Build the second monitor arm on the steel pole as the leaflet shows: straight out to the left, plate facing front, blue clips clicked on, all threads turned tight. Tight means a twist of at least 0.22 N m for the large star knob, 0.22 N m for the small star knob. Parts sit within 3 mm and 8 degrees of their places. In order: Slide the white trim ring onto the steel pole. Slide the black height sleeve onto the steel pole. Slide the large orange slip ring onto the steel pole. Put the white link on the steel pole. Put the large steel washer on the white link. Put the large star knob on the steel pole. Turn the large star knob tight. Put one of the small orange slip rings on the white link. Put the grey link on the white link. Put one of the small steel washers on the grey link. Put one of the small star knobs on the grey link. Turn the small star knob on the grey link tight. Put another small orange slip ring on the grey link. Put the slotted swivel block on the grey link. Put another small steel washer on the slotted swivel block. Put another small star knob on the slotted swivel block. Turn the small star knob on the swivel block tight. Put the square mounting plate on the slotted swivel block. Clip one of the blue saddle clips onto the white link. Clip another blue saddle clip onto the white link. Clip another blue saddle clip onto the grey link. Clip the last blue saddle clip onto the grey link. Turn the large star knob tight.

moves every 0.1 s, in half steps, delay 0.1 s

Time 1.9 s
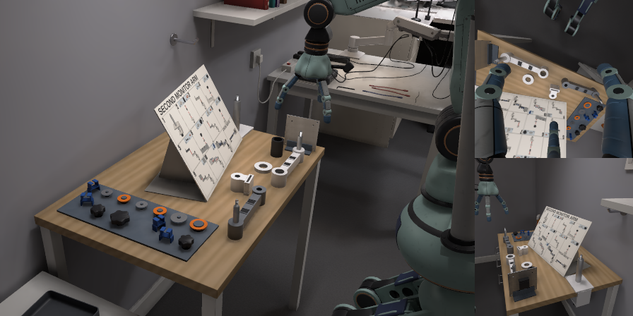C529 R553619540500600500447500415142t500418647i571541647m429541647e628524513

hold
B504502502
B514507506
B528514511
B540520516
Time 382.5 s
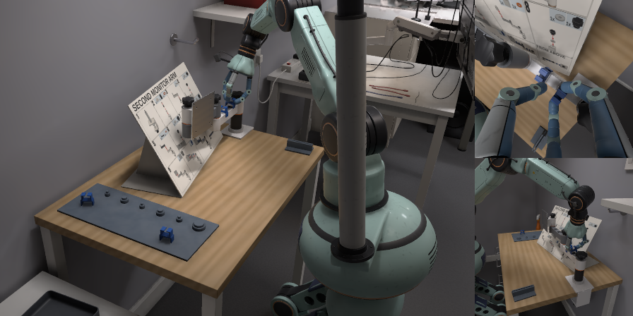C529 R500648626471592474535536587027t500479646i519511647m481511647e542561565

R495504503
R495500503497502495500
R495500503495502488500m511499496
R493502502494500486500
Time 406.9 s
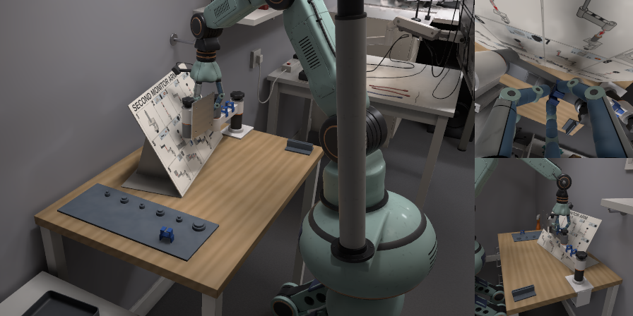C529 R480642589499600495547504588020t500485643i518504644m480506644e531541534

Rt500501500i487499496m513498496
Rt500503499i486499495m515498495
R499518498t500504498i484498494m517497494
Rm516498494
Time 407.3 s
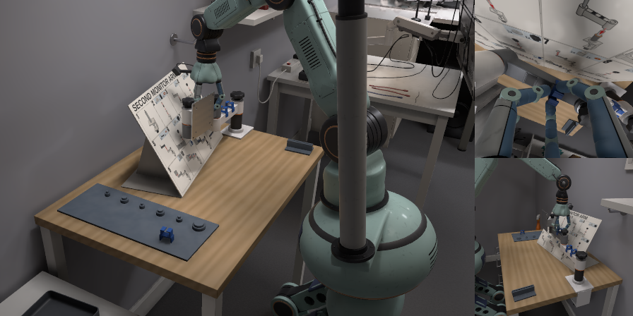C529 R480643589499600496547504588019t500486643i518503643m480505643e531541534

Rt500501499i485499495m515498495
R499516498t500499500i486499495
R499508498i487499496m514499496
R499498498i486499496m515498496
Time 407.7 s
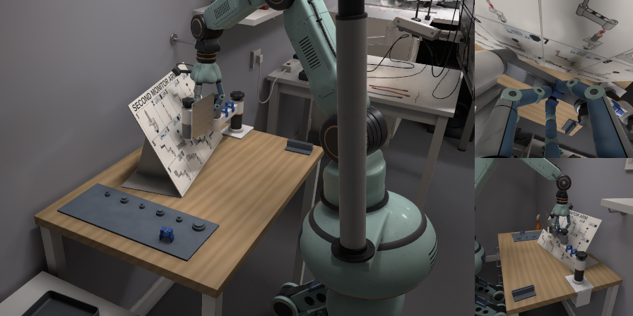C529 R480643589499600496547504588017t500488641i517503643m480505643e531541534

R499492498t500501500i484498495m516497495
R499488498i484497494m517497494
R501488498i485498493m516497493
Rt500490506i502505502m501504502
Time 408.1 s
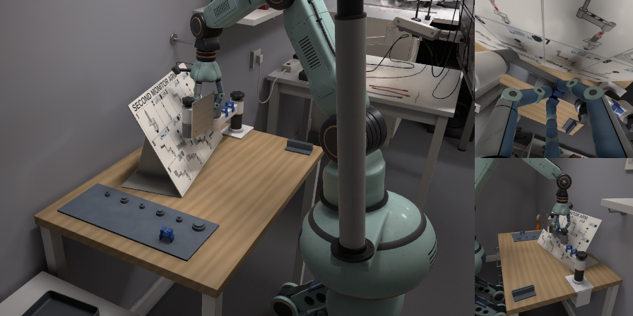C529 R480642589499600495547504588018t500488641i518504645m480506645e531541533

Ri502506502m501504502
R500494500t500492504i502507502m502505502
Ri500506501m503504500
Ri499505500m504503499
